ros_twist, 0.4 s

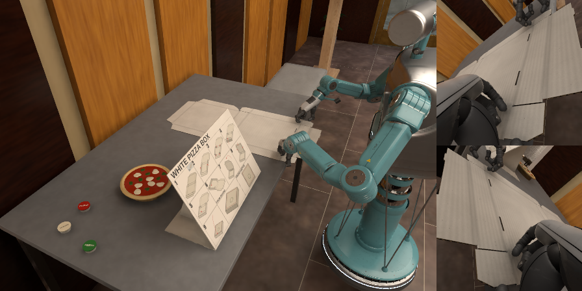R 460 -108 0, 8 8 -99, 63 77 12, 30, tips 14 16 108, 16 77 108, 6 43 74. L 461 217 0, 8 -9 -99, -63 77 -12, 29, tips 15 -16 108, 16 -77 108, 6 -44 75. Base. Camera 206 1326 885, 37 -72 -59, -89 -45 -2

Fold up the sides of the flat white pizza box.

right_twist: {linear: {x: -0.091, y: -0.059, z: 0.000}, angular: {x: 0.00, y: 0.00, z: 0.00}}
right_gripper: {position: 0.025}
right_thumb: {thumb_x: 0.002, thumb_y: 0.000, thumb_z: -0.002}
right_index: {index_x: 0.000, index_y: 0.000, index_z: 0.000}
right_middle: {middle_x: 0.000, middle_y: 0.000, middle_z: 0.000}
left_twist: {linear: {x: -0.091, y: -0.059, z: -0.001}, angular: {x: 0.00, y: 0.00, z: 0.00}}
left_gripper: {position: 0.025}
left_thumb: {thumb_x: 0.000, thumb_y: -0.001, thumb_z: -0.003}
left_index: {index_x: 0.000, index_y: 0.000, index_z: 0.000}
left_middle: {middle_x: 0.000, middle_y: 0.000, middle_z: 0.000}
cmd_vel: {linear: {x: 0.000, y: 0.000}, angular: {z: 0.000}}
